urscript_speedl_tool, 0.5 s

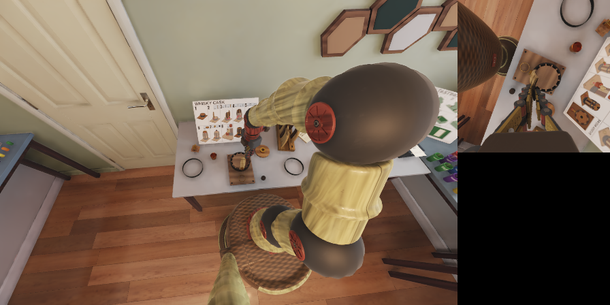R 103 713 404, 1 100 0, -52 1 85, 6. Base. Camera 942, 0 87 50, 100 0 0

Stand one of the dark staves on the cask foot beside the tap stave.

speedl(in_tool([0.001, -0.002, 0.018, 0.00, 0.00, 0.00]), a=5)
rq_move(255)
set_base([0.000, 0.000, 0.000])
